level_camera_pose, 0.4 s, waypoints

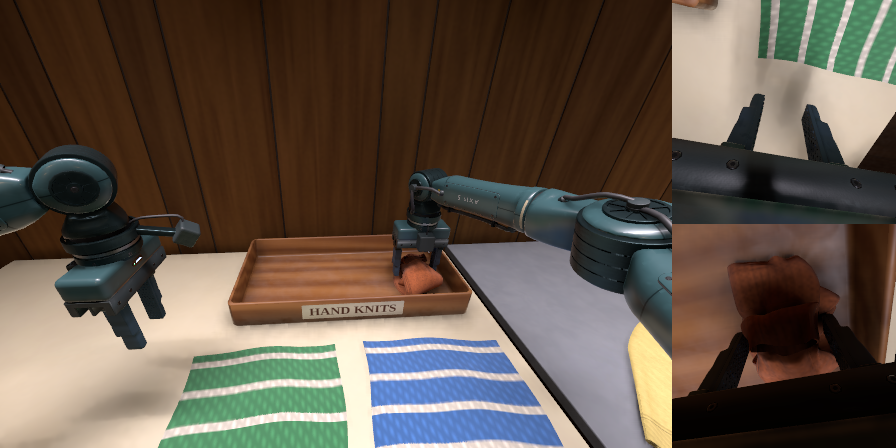R 184 394 513, 0 100 -1, 100 0 5, 76. L -263 298 264, 0 100 -1, 6 -1 -100, 40. Base. Camera 1211, 0 47 88, 100 0 0
R546599378500600499600500505076 L434575316500600499506499400040 B500500500

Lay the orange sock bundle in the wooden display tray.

R546578379500600499600500505086
